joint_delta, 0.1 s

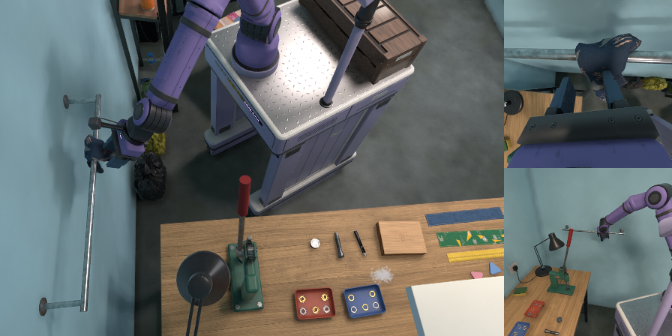R joints -35 28 -8 100 -53 29 -95, 887 192 1179, 65 -16 -74, -24 -97 -1, 47. Camera 914 768 2144, -31 -33 -89, -84 53 10

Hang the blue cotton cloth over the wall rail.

R497486504507504510496511
